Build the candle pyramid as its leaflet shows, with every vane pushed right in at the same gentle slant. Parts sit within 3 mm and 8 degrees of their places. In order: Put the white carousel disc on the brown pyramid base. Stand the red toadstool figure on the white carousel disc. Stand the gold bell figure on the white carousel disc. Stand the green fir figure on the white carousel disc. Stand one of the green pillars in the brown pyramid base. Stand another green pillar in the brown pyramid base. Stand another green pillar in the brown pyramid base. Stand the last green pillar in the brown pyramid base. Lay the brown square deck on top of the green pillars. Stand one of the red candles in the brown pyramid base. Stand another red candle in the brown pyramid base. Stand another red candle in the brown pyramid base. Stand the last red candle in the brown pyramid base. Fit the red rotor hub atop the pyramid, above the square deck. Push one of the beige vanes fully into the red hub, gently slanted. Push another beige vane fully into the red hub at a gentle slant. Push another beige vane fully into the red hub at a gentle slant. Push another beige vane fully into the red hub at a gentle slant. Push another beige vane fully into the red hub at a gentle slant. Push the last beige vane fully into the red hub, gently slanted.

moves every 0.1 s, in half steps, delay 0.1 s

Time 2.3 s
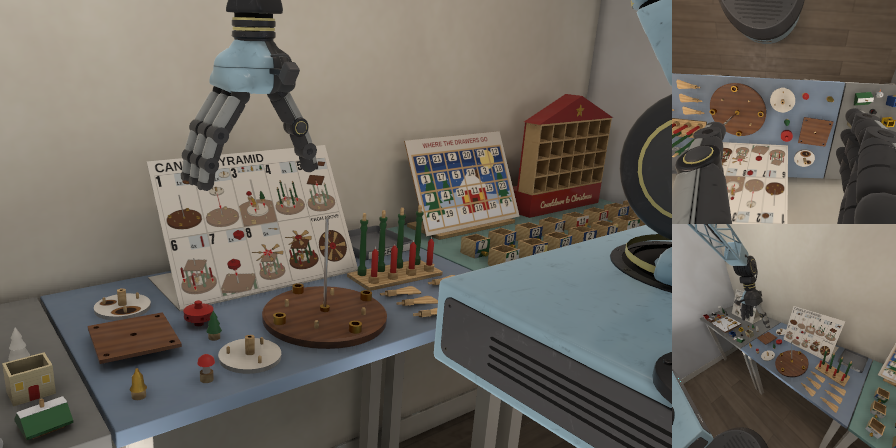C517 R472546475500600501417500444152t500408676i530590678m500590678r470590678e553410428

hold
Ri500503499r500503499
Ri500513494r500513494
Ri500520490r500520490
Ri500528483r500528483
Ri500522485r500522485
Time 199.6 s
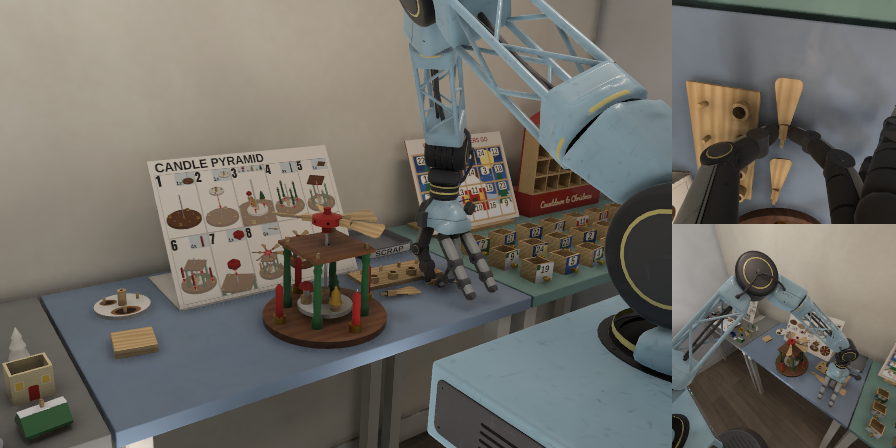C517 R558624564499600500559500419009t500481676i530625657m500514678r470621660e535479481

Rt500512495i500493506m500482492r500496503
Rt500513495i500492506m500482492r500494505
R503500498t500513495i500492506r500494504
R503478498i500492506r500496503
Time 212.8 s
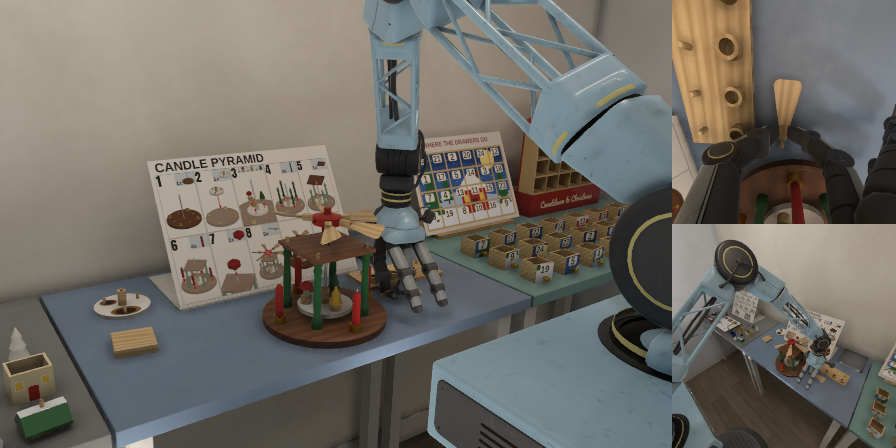C517 R532624547500600500551500414008t500481676i530625657m500513679r470625657e523472468

Rt500513494i500493506m500481490r500493506
Rt500513495i500492506m500480491r500492506
Ri500492506r500492506
Ri500492506r500492506
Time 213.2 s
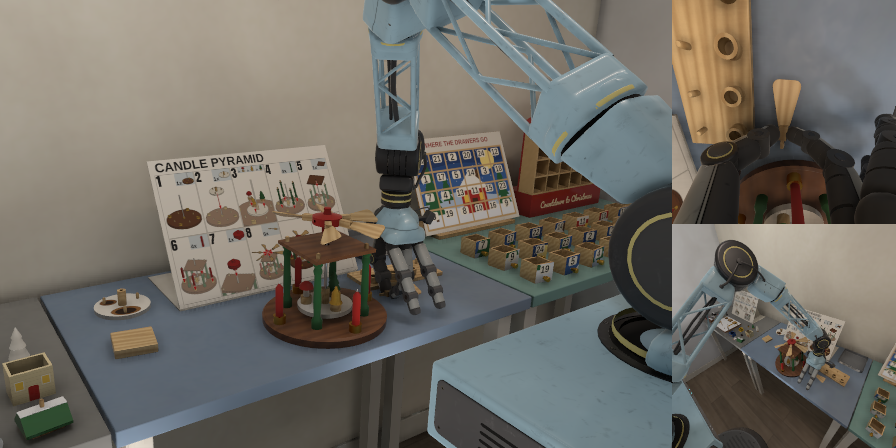C517 R532624547500600500551500414006t500482675i530616664m500512677r470616664e523472468

Ri500492505r500492505
Ri500506495r500507494
Rt500511496i500508494r500508494
hold
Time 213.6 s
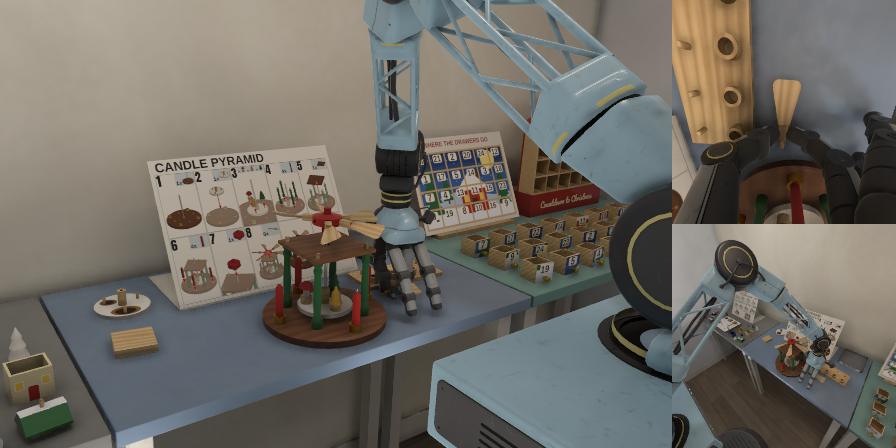C517 R532624547500600500551500414006t500482675i530609669m500512678r470610668e523472468

Ri500508494m500481491r500507494
Ri500508494r500507494
Ri500507494
Rt500509497r500502498
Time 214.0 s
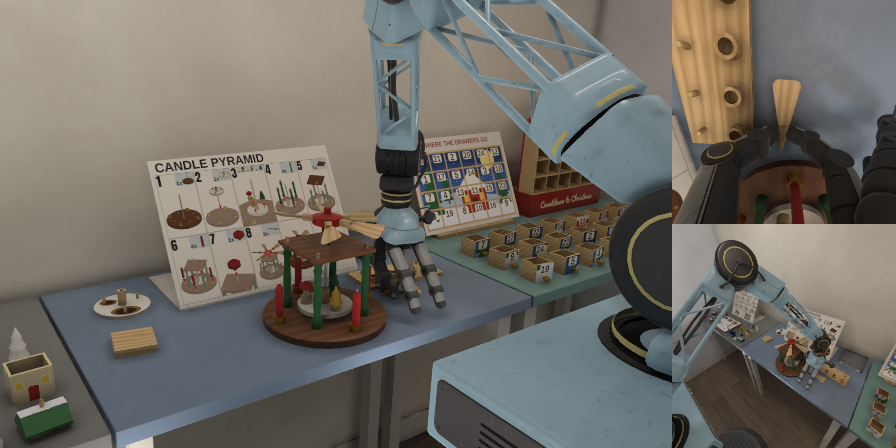C517 R532624547500600500551500414006t500482675i530622659m500512678r470621659e523472468

hold
hold
hold
R502478499
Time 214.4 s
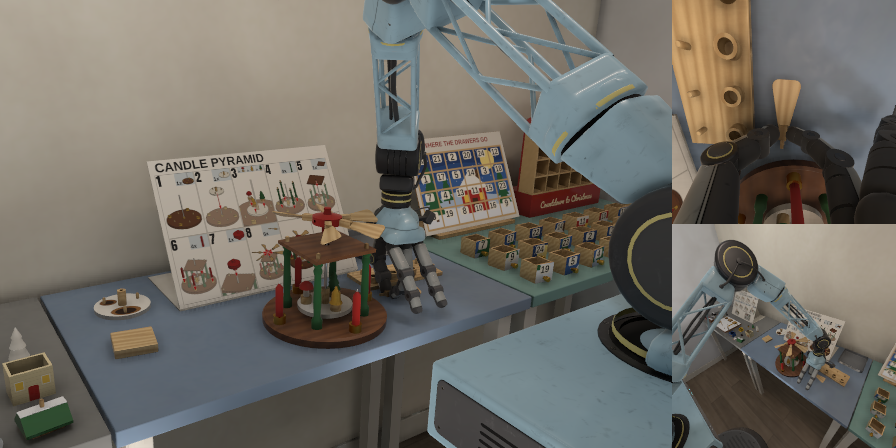C517 R532624547500600500551500414006t500482675i530623659m500512678r470623658e523472468

R500448500
R500408500
R500386500
R500372500
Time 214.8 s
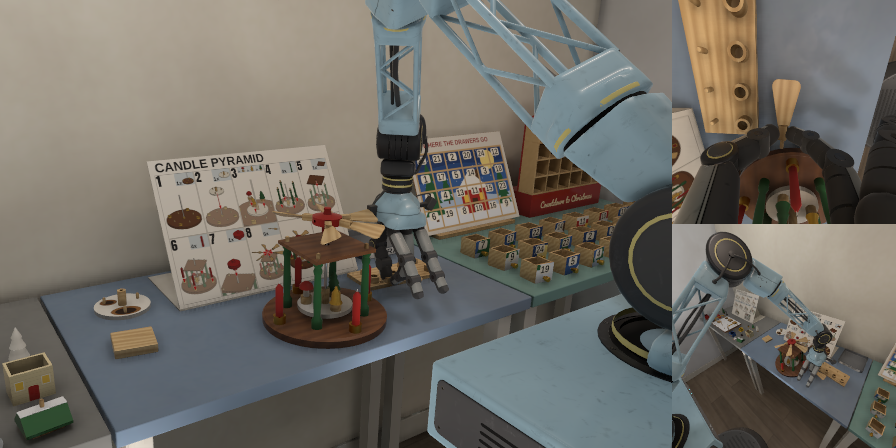C517 R532611547500600500551500414006t500482676i530623659m500512677r470623658e525463460

R500368500499498498500
R495368496499490498500
R488370491500476500500
R475382482501452502500
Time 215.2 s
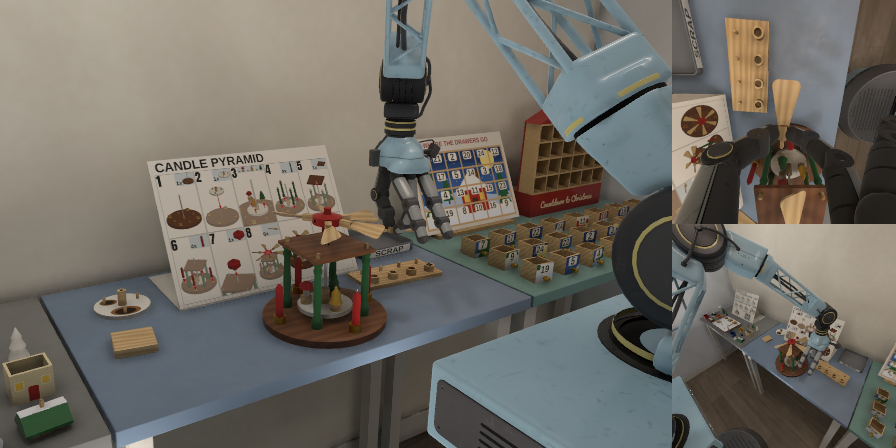C517 R532583547500600500555500417006t500482676i530623659m500512677r470623658e531450448

R465402472503428501500
R457436467504414502500
R454466465502410503500
R454486465502408503500
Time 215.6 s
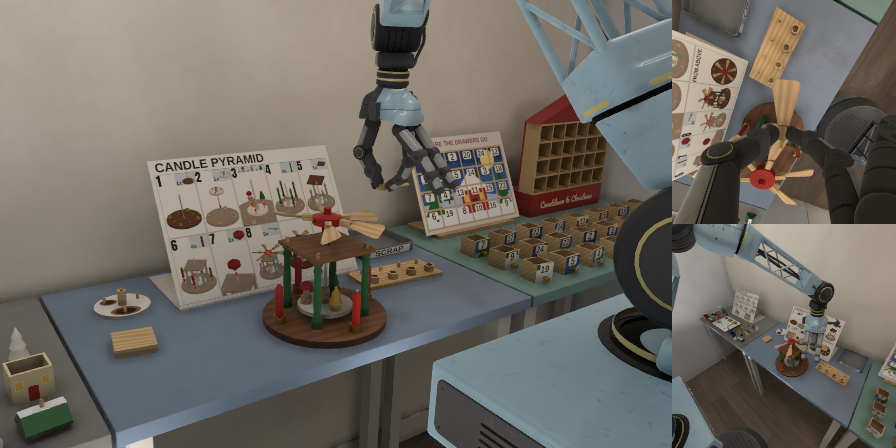C517 R524565540498600503591503458006t500482676i530623659m500512677r470623658e540440438

R452492466501408506500
R451492464500408507500
R454494465500408507500
R453494463500408507500
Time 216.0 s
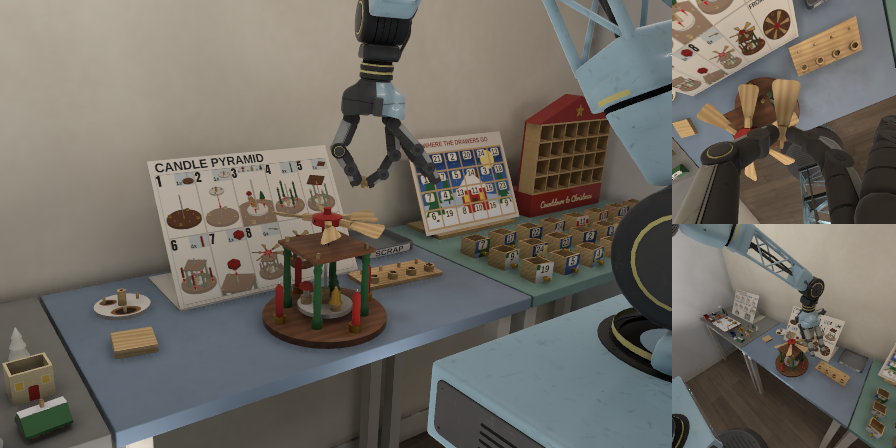C517 R513563533493600501596507526006t500482676i530623659m500512677r470623658e547437437

R453494463497408506500
R453492467496408505500
R453494467494408506500
R452494466494408506500
